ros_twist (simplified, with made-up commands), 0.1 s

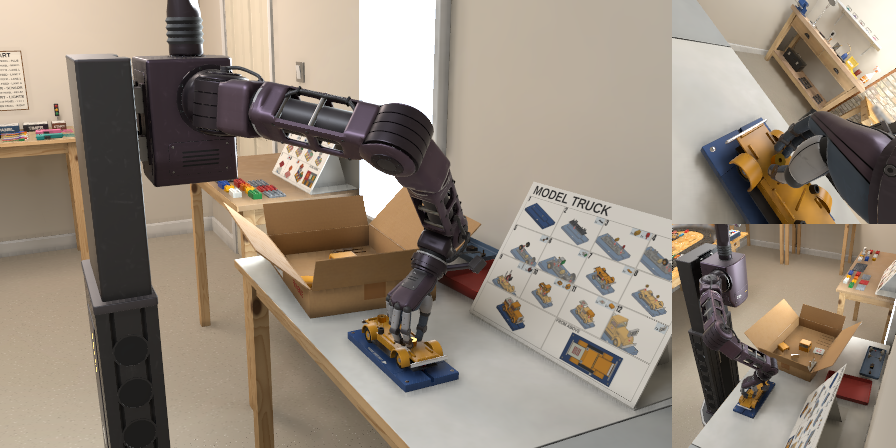R 335 -340 57, 1 0 -100, -95 -30 -1, 17, tips 13 24 104, 20 54 105, 5 53 105, -8 34 56, -18 32 50. Base. Camera -217 -1262 575, 39 88 -28, 91 -41 -1

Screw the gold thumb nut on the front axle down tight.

twist: {linear: {x: -0.006, y: 0.002, z: -0.001}, angular: {x: 0.00, y: 0.01, z: -1.24}}
gripper: {position: 0.009}
thumb: {thumb_x: 0.000, thumb_y: 0.000, thumb_z: 0.000}
index: {index_x: 0.000, index_y: -0.013, index_z: 0.000}
middle: {middle_x: 0.000, middle_y: -0.012, middle_z: 0.000}
ring: {ring_x: 0.000, ring_y: 0.000, ring_z: 0.000}
little: {little_x: 0.000, little_y: 0.000, little_z: 0.000}
cmd_vel: {linear: {x: 0.000, y: 0.000}, angular: {z: 0.00}}
